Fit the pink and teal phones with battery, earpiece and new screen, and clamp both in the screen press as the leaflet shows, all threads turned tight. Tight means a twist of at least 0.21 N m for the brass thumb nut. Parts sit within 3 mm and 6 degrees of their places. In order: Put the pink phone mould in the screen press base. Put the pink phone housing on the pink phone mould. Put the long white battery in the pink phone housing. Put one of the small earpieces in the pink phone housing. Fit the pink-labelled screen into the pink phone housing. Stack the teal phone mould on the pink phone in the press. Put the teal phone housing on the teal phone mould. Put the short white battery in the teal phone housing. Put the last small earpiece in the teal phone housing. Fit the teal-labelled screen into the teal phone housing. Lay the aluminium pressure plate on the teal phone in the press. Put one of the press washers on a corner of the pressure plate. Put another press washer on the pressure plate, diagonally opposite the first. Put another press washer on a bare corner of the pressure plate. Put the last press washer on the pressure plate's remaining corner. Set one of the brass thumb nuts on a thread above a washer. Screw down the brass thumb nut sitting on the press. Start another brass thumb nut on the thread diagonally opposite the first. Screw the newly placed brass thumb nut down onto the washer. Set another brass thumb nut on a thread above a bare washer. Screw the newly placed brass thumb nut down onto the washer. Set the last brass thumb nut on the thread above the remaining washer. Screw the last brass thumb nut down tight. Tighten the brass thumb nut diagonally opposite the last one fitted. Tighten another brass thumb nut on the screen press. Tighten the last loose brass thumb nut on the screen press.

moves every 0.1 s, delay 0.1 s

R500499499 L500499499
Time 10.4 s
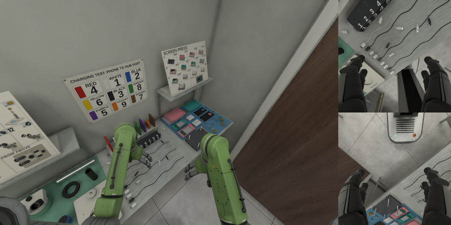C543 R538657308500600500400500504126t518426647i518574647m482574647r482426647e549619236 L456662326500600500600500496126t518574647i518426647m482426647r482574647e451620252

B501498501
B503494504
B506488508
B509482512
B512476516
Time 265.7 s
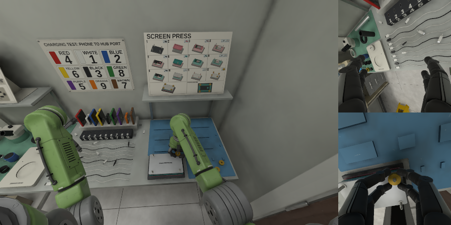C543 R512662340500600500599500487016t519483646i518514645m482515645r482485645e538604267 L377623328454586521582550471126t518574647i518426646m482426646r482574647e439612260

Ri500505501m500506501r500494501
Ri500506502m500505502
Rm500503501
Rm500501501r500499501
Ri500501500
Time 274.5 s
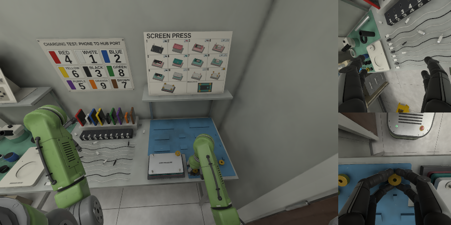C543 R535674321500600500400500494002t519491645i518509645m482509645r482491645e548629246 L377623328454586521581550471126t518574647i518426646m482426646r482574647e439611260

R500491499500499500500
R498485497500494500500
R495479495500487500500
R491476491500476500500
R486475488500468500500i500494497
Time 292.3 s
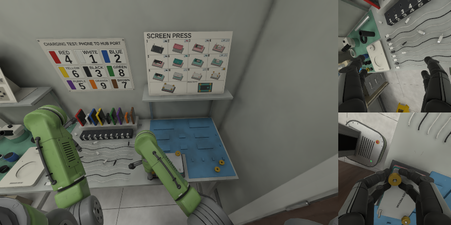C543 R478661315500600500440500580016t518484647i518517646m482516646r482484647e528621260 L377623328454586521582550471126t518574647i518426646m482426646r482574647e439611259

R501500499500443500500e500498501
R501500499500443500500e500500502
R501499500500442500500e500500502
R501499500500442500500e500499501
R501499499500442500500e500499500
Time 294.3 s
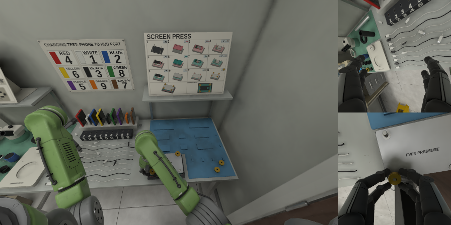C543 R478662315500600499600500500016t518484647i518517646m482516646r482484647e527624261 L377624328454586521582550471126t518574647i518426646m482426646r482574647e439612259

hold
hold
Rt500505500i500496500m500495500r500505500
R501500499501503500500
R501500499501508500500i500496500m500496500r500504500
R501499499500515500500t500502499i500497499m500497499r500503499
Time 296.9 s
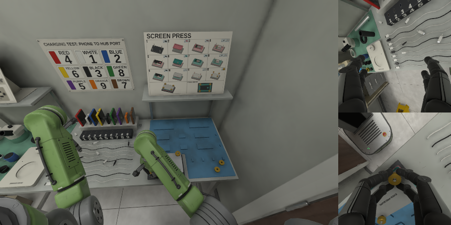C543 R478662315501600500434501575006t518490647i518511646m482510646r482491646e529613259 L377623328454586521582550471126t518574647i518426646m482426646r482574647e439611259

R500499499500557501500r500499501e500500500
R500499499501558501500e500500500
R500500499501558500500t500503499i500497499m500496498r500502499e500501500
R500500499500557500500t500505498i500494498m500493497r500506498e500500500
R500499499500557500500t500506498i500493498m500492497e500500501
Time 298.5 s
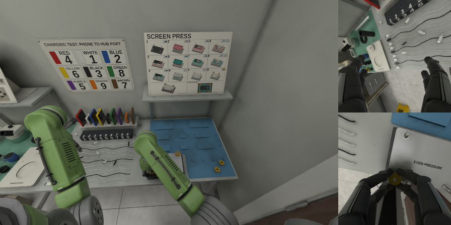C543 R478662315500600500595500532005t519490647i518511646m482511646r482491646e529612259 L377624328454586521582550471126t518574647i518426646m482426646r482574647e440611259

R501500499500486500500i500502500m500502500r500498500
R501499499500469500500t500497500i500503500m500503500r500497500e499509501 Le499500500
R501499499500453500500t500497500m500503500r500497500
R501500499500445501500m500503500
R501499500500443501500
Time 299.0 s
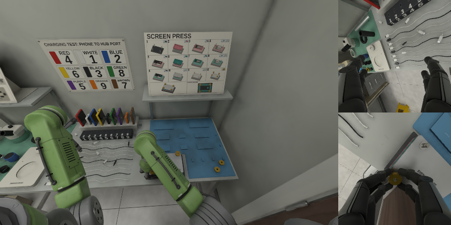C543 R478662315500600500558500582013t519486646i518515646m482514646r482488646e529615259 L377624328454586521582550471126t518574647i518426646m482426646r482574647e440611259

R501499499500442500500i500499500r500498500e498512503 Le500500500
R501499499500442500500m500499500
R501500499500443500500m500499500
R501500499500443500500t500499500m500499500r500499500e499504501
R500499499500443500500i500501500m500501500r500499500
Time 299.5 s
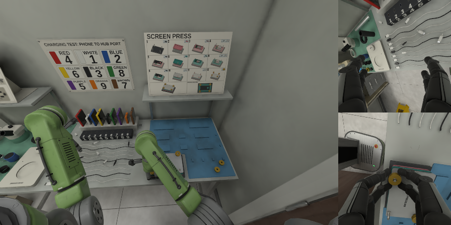C543 R478662315500600500457500590013t519485646i518514646m482514646r482486646e528620260 L377624328454586521582550471126t518574647i518426646m482426646r482574647e440611259

R501499499500443500500e499500501
R501499499500443500500e500497500 Le499504503
R501499499500442500500
R501500499500442500500r500499500e500501502
R501499500500443500500e500499501
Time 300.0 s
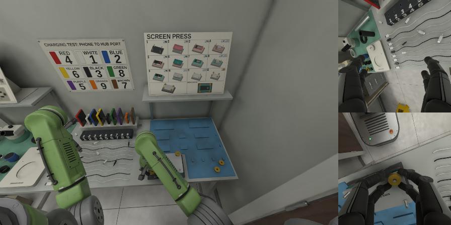C543 R478662315500600500400500508014t519485646i518515646m482516646r482485646e528621260 L377624328454586521581550471126t518574647i518426646m482426646r482574647e439613260

R501500499500443500500i500501500e500497500 Le500500500
R501500499500443500500t500499500
R501499499500442500500
R501499499500442500500
R501499499500443500500
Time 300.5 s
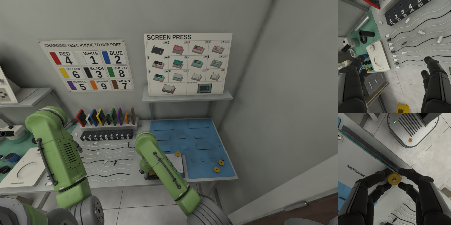C543 R478663315500600500443500418016t519484646i518516646m482516646r482484646e528623261 L377624328454586521582550471126t518574647i518426646m482426646r482574647e439613260

R500499499500443500500
R501499499500443500500
R501499499500442500500
R501500499500443500500
R500499499500443501500
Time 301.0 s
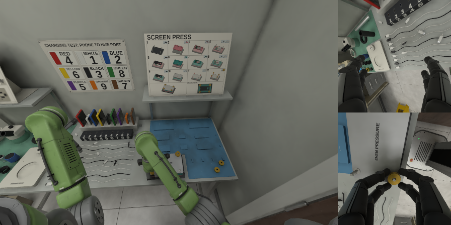C543 R478663315500600500543500410016t519484646i518516646m482516646r482484646e527627262 L377624328454586521582550471126t518574647i518426646m482426646r482574647e439613260

R501499499500443501500
R501499500500443500500
R501500499500443500500
R501499499500446500500
R501499499501465500500
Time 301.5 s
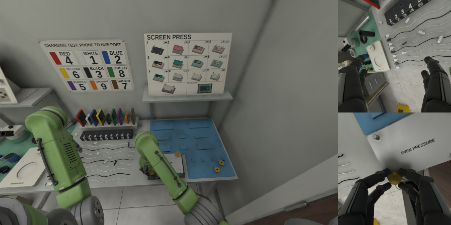C543 R478663315500600499599500490016t519484646i518516646m482516646r482484646e527628262 L377624328454586521582550471126t518574647i518426646m482426646r482574647e439613260

hold
R501499499500498501500
hold
hold
R501500499500502500500t500502500i500498500m500498500r500501500
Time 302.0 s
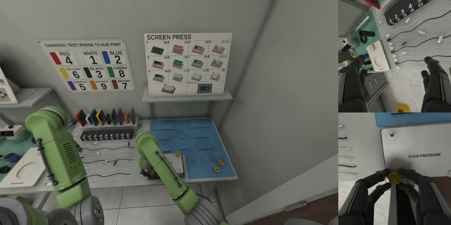C543 R478662315500600500600500501016t519484646i518516646m482516646r482484646e527628262 L377624328454586521582550471126t518574647i518426646m482426646r482574647e439613260

R501500499500503500500t500505500i500496500m500496500r500504500
R501499499500507500500
R500499499500514500500i500496500m500497500
R500499499500531500500t500503499i500496499m500496499r500503499
R501500499500548500500t500506498i500491497m500491497r500508498
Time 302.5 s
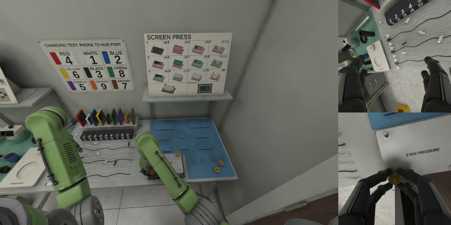C543 R478662315500600500597500477007t519489646i518512646m482512646r482488646e527627262 L377624328454586521582550471126t518574647i518426646m482426646r482574647e439613260

R501500498500556500500t500505498i500493497m500492497r500507498
R501499498500557500500t500505498i500493497m500491496r500507497
R500499499500557500500t500505498i500493497
R500499499500558500500t500507497i500492497m500492497r500507497
R500499499501557500500m500492497
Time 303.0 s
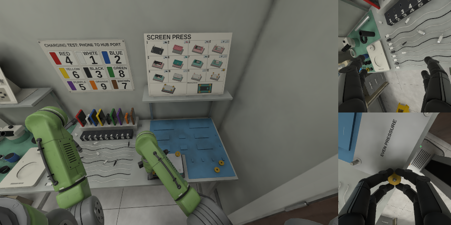C543 R478663315500600500529500404002t519491646i518509645m482509645r482491645e528621260 L377624328454586521582550471126t518574647i518426646m482426646r482574647e439613260

R500499499501557500500t499507497i500491496r500507497
R501499499500557500500t499506498i500492497
R501499499500558500500t499505498i500493497m500494498r500505498
R501499499500558500500i500494498
R501499499500558500500t499504498i500495498m500495498r500503499
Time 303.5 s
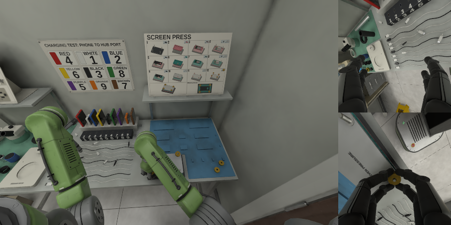C543 R478663315500600500432500427002t519491646i518509645m482509646r482491645e529615259 L377625328454586521582550471126t518574647i518426646m482426646r482574647e439613260

R501499499500557500500t499503499i500496499m500497499r500502500e500494500
R501499498500557500500i500497499m500498499e500500500
R501499499500558500500t500502499i500498499r500501499e500502500
R501499499500558500500i500499499m500498499r500501499e500501500
R501499498500558500500t500502499i500499500m500499500r500499500e500499500
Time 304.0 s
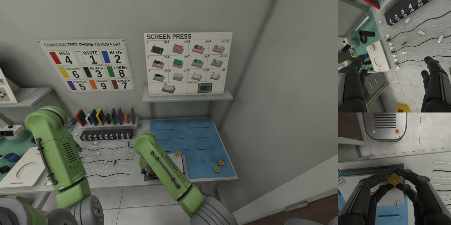C543 R478662315500600500403501523004t519490646i518510646m482510646r482491645e529613259 L377624328454586521582550471126t518574647i518426646m482426646r482574647e439613260

R500499498500557500500i500498499m500498499r500501500e500500500
R500499498501557500500t499504498i500495498m500495498r500504499e500501500
R500499498501557500500e500500500
R500499498500558501500e500500500
R500499499500558501500t500504499i500495498m500494498e500499500
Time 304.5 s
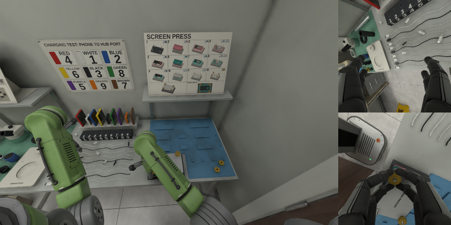C543 R478662315500600500471500596003t518491646i518510646m482510646r482491645e529613259 L377624328454586521581550471126t518574647i518426646m482426646r482574647e439613260

R500499499500558500500i500494498e500500500
R500499499500557500500e500501500
R500499499501557500500t500503499i500496499m500495498r500502499e500501500
R500499499501558500500t499502499i500497499m500497499r500501500e500500500
R500499499500558500500t499501499i500498499m500498499r500499500
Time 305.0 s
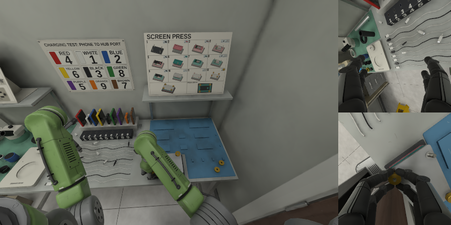C543 R478662315500600500568500573003t519491646i518510646m482510646r482491645e529613259 L377624328454586521582550471126t518574647i518426646m482426646r482574647e439613260

R500499499500554501500i500499500m500499500e501495500
R500499499500534500500t500501500r500498501
R501499499500513500500r500499500
Ri500497499m500496499r500501500
Ri500498499m500497499r500501500
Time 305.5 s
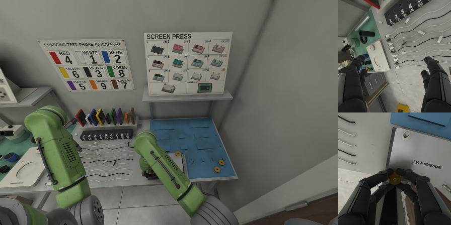C543 R478662315500600500595500530004t519490646i518510646m482510647r482490646e530611259 L377624328454586521582550471126t518574647i518426646m482426646r482574647e439613260

Rt500496499i500503500m500503500r500497500
hold
Rt500496499
Rt500495499i500503499m500503499r500497499
Rt500493500i500503499m500503499r500497499
Rt500493501m500504500
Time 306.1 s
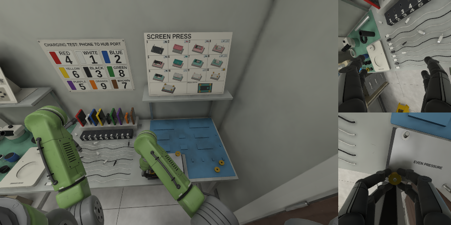C543 R478662315500600500595500530013t519484645i518514646m482514646r482487645e530611259 L377624328454586521582550471126t518574647i518426646m482426646r482574647e439613260

Ri500504500m500505500r500496500
Ri500505501m500505501r500494501
Ri500505501r500494501
Ri500504501m500503501r500496502
hold
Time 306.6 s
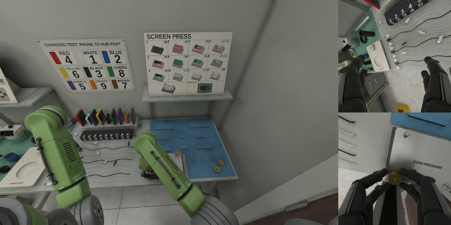C543 R478662315500600500595500530025t519479646i518519646m482520647r482480646e530611259 L377624328454586521582550471126t518574647i518426646m482426646r482574647e439613260

Rm500501500
hold
Ri500501500m500501500r500499500
hold
Rt500497500i500503500m500503500r500497500
Rt500491500i500508500m500509500r500492500
Rt500486500i500514500m500514500r500487500
Rt500483500i500517500m500517500r500483500
Rt500482500i500519500m500518500r500481500
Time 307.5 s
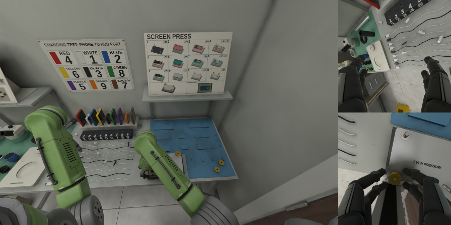C543 R478662315500600500595500530047t519468646i518531647m482531647r482470647e530611259 L377624328454586521582550471126t518574647i518426646m482426646r482574647e439613260

Rt500482501i500519500m500519500r500481500
Rt500481500i500519499m500519499r500481499
Rt500485500i500519499m500519499r500481499
Rt500483499i500515500m500519499r500484499
Rt500484500i500518500m500517500r500482500
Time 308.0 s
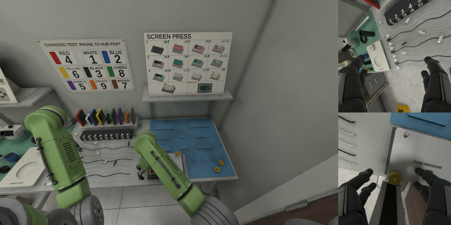C543 R478662315500600500595500530103t519440647i518559646m482559647r482441647e530611259 L377624328454586521582550471126t518574647i518426646m482426646r482574647e439613260

Rt500490500
Rm500506500
Rt500498500
Rt500497500
Rt500499500
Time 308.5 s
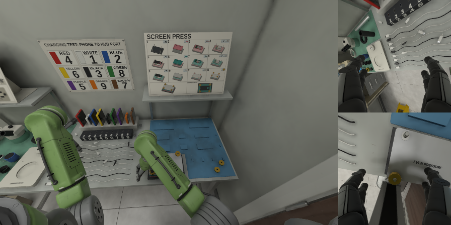C543 R478662315500600500595500530126t519426647i518574646m482574646r482426647e530611259 L377624328454586521582550471126t518574647i518426646m482426646r482574647e439613260

R501497499t500508500i500494500m500494500r500505500
R503492499501499500500t500513500i500489500m500489500r500511500
R511488499501493500500i500488500m500488500r500511500
R525485500500483500500t500508500i500489500m500489500r500510500
R539486501500474500500t500506500i500489500m500489500r500510500
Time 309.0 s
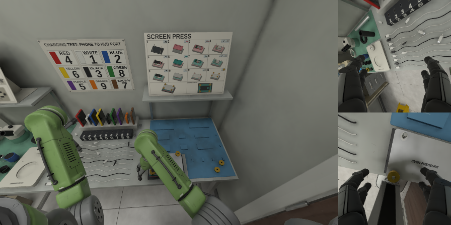C543 R481659315500600500593500537109t519438647i518562647m482563647r482437647e533610257 L377624328454586521582550471126t518574647i518426646m482426646r482574647e439613260

R549489502500468500500t500505500i500488500m500489500r500510500
R556495502500464500500t500505500i500489500m500489500r500510500
R559499503499462499500t500506500i500488500m500489500r500510500
R559502503499461498500t500507500i500488500m500488500r500510500
R559505504499461498500t500508500i500488500m500488500r500511500
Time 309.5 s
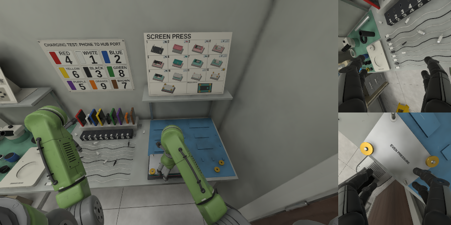C543 R507655317499600500555500584083t519447647i518546647m482546647r482452647e543615250 L377624328454586521582550471126t518574647i518426646m482426646r482574647e439613260

R559507504500461499500t500509500i500488500m500488500r500511500
R559509505500462499500t500509500i500488500m500488500r500511500
R558511505500462498500t500509500i500488500m500488500r500512500
R557511505500462498500t500509500i500489500m500488500r500512500
R556512505500461499500t500512500i500494500m500494500r500512500e507511501
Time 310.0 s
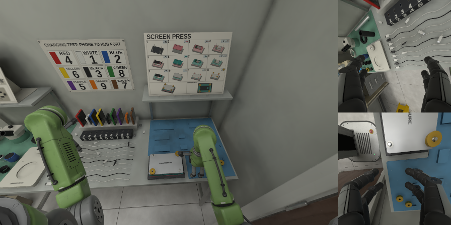C543 R538659320500600500488500599052t519460647i518528647m482529647r482468647e548623247 L377624328454586521582550471126t518574647i518426646m482426646r482574647e439613260

R555512505500461499500t500512500i500496500m500495500r500506500
R551513505500464499500t500513500i500498500r500505500e507506505
R544513504500469499500t500503499i500493499m500493499r500507498e506505506
R533513503500476500500t500502500i500499500m500499500r500502500
R519512501500486499500t500503500e503505502
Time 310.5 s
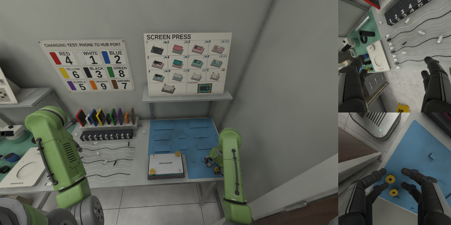C543 R563666322499600500432500573030t519475647i518520646m482521647r482479646e552627250 L377624328454586521581550471126t518574647i518426646m482426646r482574647e439613260

R508507501501494499500t500504500r500498500
R502504499
R501502499
hold
hold
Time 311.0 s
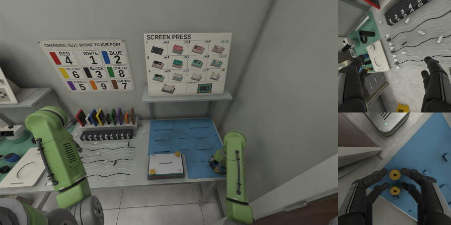C543 R566670323500600500425500567028t519478647i518522647m482522647r482478646e552628250 L377624328454586521581550471126t518574647i518426646m482426646r482574647e439613260

hold
R499503499
R499506499
R500509499
R500510499
R500509499
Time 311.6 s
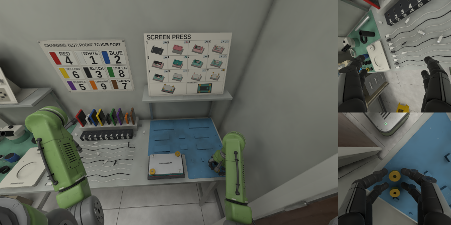C543 R566673323500600500425500567028t519478647i518522647m482522647r482478646e552630249 L377624328454586521581550471126t518574647i518426646m482426646r482574647e439613260

R500506499
R500503499
hold
hold
hold
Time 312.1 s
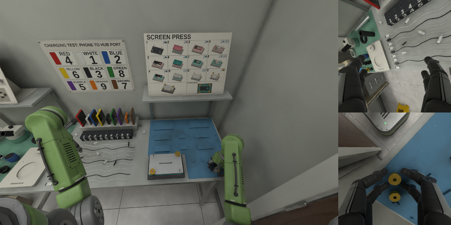C543 R566675323500600500425500567028t519478647i518522647m482522647r482478646e552631249 L377624328454586521581550471126t518574647i518426646m482426646r482574647e439613260

Rt500506500i500494500m500494500r500505500
Rt500511500i500489500m500489500r500511500
Rt500503499i500495499m500495499r500504499
Rt500507497i500489496m500489496r500510497
Rt500503500i500497500m500497500r500503500
Rt500501500i500498500m500498500r500501500
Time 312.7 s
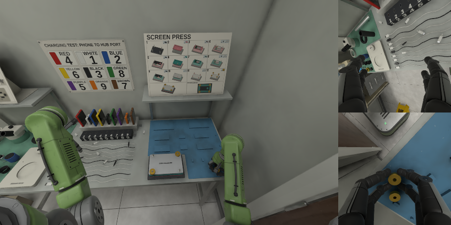C543 R566675323500600500425500567007t519488645i518511645m482511645r482488645e552631249 L377624328454586521581550471126t518574647i518426646m482426646r482574647e439613260

Rt500503499i500495498m500495498r500505498
Rt500505497i500491496m500491496r500508496
Rt500506498i500491496m500490496r500509497
Ri500493498m500493498
hold
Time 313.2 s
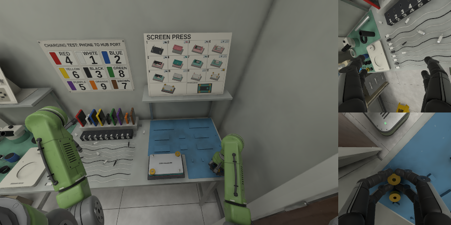C543 R566675323500600500425500567002t519490645i518508644m482508644r482490645e552631249 L377624328454586521581550471126t518574647i518426646m482426646r482574647e439613260

Rt499505498i500493498r500508497
Ri500492497m500493497
R500497499
R500494499t500505498
R500491500499496500500
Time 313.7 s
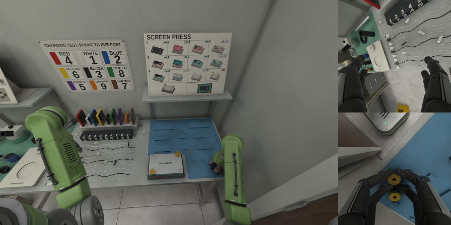C543 R566674323500600500425500567002t519490645i518508645m482508645r482490645e552630249 L377624328454586521581550471126t518574647i518426646m482426646r482574647e439613260

R498487500499491500500
R494486500500483500500
R491488499500474500500
R488490498500468500500
R485490498500465500500t499507497i500490495m500491496r500510496
